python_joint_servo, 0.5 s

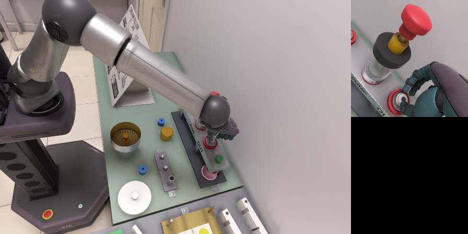R joints 44 40 10 70 29 52 -69, 604 -290 947, 0 0 -100, 95 30 0, 16, tips 15 32 124, 24 63 125, 6 63 125, -10 40 63, -22 40 57. Torso joints 585. Base. Camera 258 -582 1476, 34 56 -75, 93 -31 19
arm.servo_j([0.763, 0.696, 0.182, 1.216, 0.511, 0.900, -1.202])
arm.gripper.move(0.016)
arm.move_thumb(0.015, 0.032, 0.124)
arm.move_index(0.024, 0.063, 0.125)
arm.move_middle(0.006, 0.063, 0.125)
arm.move_ring(-0.010, 0.040, 0.063)
arm.move_little(-0.022, 0.040, 0.057)
torso.move(0.585)
base.move(0.000, 0.000, 0.000)

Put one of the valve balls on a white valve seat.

arm.servo_j([0.762, 0.683, 0.179, 1.200, 0.506, 0.926, -1.186])
arm.gripper.move(0.035)
arm.move_thumb(0.015, 0.021, 0.125)
arm.move_index(0.024, 0.073, 0.126)
arm.move_middle(0.006, 0.072, 0.126)
arm.move_ring(-0.010, 0.040, 0.066)
arm.move_little(-0.021, 0.040, 0.058)
